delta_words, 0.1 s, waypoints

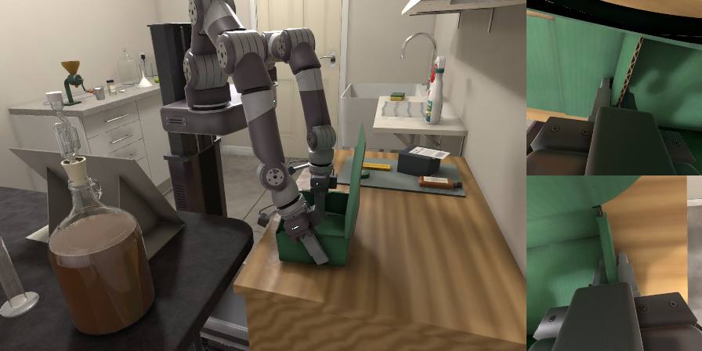R 109 493 659, 47 87 -16, -23 -6 -97, 15. L 141 504 891, 0 100 0, -22 0 -97, 15. Base. Camera 519, -2 40 92, 100 5 0

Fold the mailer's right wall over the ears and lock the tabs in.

R right 1 down 9 away 1 tipright 1 close 2 L left 1 up 3 near 1 tipaway 0 open 1 B500500500
